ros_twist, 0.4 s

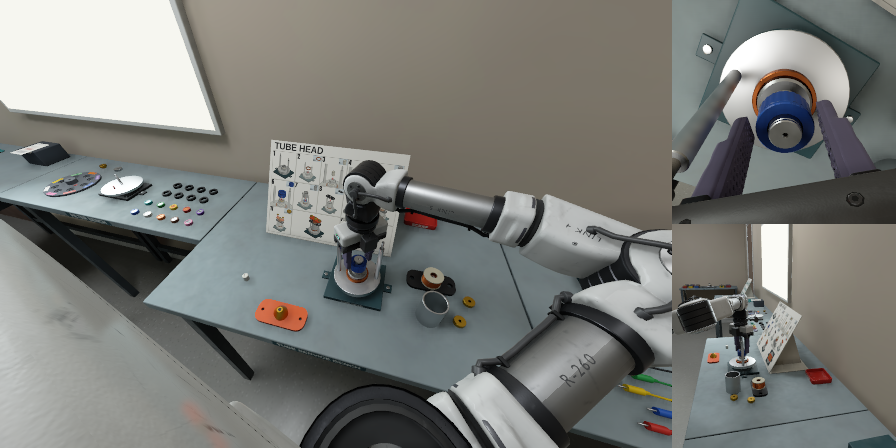R 581 159 98, 0 0 -100, 81 -58 1, 49. Base. Camera 243 39 543, 65 35 -68, 47 -88 0

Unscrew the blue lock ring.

twist: {linear: {x: 0.000, y: -0.001, z: 0.000}, angular: {x: 0.00, y: 0.00, z: 0.66}}
gripper: {position: 0.031}
cmd_vel: {linear: {x: 0.000, y: 0.000}, angular: {z: 0.000}}
